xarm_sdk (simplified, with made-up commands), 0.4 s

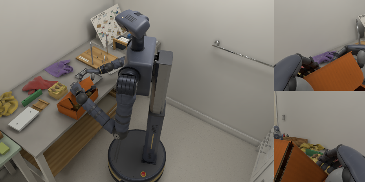R 455 -135 112, 38 70 -61, 87 -5 49, 43, tips 16 18 124, 21 76 125, 4 76 125, -13 77 122, -27 78 110. L 429 -4 163, 4 -60 -80, -74 52 -43, 68, tips 16 -5 125, 21 -88 126, 4 -88 126, -12 -89 122, -27 -88 109. Base. Camera -74 1093 1312, 7 -71 -70, -99 -14 4
right.set_servo_cartesian([454.9, -135.1, 112.1, 141.0, -38.7, 113.7])
right.set_gripper_position(382)
right.move_thumb(15.6, 18.3, 124.2)
right.move_index(20.9, 76.4, 125.3)
right.move_middle(3.9, 76.4, 125.4)
right.move_ring(-12.6, 76.5, 121.7)
right.move_little(-27.2, 78.4, 109.6)
left.set_servo_cartesian([429.2, -3.5, 163.5, -151.8, -24.9, -137.6])
left.set_gripper_position(606)
left.move_thumb(16.1, -5.0, 124.6)
left.move_index(21.1, -88.4, 125.5)
left.move_middle(4.2, -88.4, 125.7)
left.move_ring(-12.5, -88.7, 121.7)
left.move_little(-26.8, -88.2, 109.1)
base.move(0.0, 0.0, 0.0)

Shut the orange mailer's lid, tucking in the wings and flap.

right.set_servo_cartesian([455.0, -136.5, 107.4, 141.3, -38.4, 113.5])
right.set_gripper_position(418)
right.move_thumb(4.7, 11.3, 123.2)
right.move_index(20.9, 75.6, 125.0)
right.move_middle(3.4, 72.9, 124.0)
right.move_little(-27.2, 78.5, 109.6)
left.set_servo_cartesian([429.6, -12.0, 132.1, -161.3, -19.3, -141.2])
left.set_gripper_position(589)
left.move_thumb(14.9, -7.6, 124.5)
left.move_index(21.0, -88.5, 125.5)
left.move_middle(3.7, -89.1, 125.0)
left.move_ring(-12.5, -83.7, 121.7)
left.move_little(-27.8, -86.2, 109.1)
